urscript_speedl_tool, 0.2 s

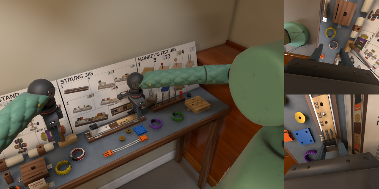R -43 829 978, 0 100 0, -51 0 86, 35. L -355 668 665, 0 100 0, -51 0 86, 54. Camera 871, -1 58 81, 100 2 0

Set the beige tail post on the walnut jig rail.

speedl(in_tool([-0.001, 0.000, -0.005, 0.00, 0.00, 0.00]), a=5) # right
rq_move(198) # right
speedl(in_tool([0.000, 0.000, 0.000, 0.00, 0.00, 0.00]), a=5) # left
rq_move(129) # left
